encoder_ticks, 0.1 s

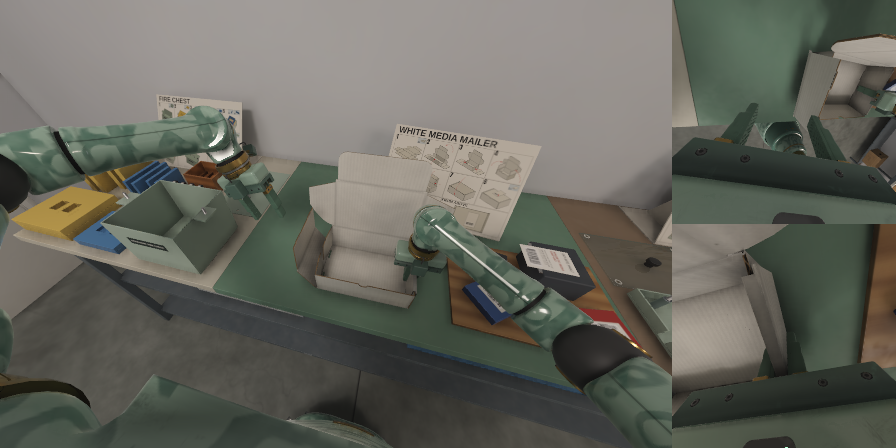R joints 54 16 -60 81 88 -118 90, 494 -94 881, 1 0 -100, 1 -100 0, 9. L joints 99 60 -100 94 135 -86 53, 483 285 1041, -2 -36 -93, -4 -93 36, 70. Torso joints 384. Base. Head 14 46. Camera 129 20 1422, 68 17 -72, 25 -97 0
2666,2235,1366,2964,3054,704,3072,9,3171,2728,908,3120,3587,1071,2647,70,384,0,0,2048,2212,2568

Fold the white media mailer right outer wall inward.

2664,2248,1374,2966,3059,708,3064,8,3141,2716,908,3107,3564,1116,2654,70,384,0,0,2048,2210,2569
